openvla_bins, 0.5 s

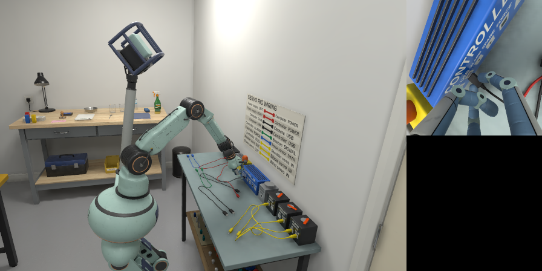R 247 256 1618, 48 81 34, -84 53 -9, 23, tips 0 28 101, 14 8 146, -13 6 146. Base. Camera 795, 3 -95 -32

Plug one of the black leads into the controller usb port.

130 127 126 128 128 128 15 128 128 128 128 128 128 128 128 128 128 128 128
